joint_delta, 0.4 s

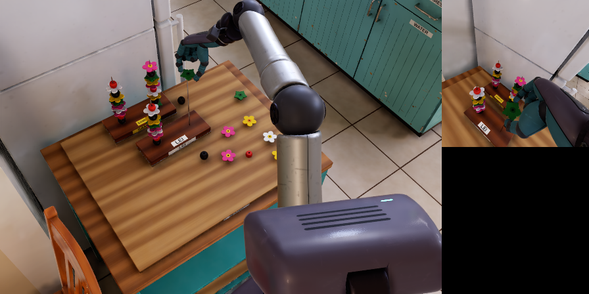R joints 29 42 8 55 38 69 -46, 671 -119 271, -10 36 -93, 94 34 3, 24, tips 15 19 124, 15 72 125, 6 45 64, -10 42 58, -22 42 52. Torso joints 664. Base. Camera -91 335 1141, 47 -35 -81, -58 -82 2

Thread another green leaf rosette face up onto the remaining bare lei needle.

R496503502505501491499485t500507499i501494499m500500500r500500500l500500500
